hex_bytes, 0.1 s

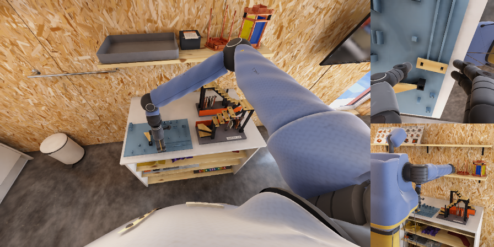R -171 789 453, -1 100 0, 27 0 -96, 97, tips 0 -61 177, 15 59 178, -15 59 178. Head -9 52. Camera 844, 0 79 62, 100 0 0

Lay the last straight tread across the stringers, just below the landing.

8087FB82D7FB80C81C5C8800800800800800800800800800800800
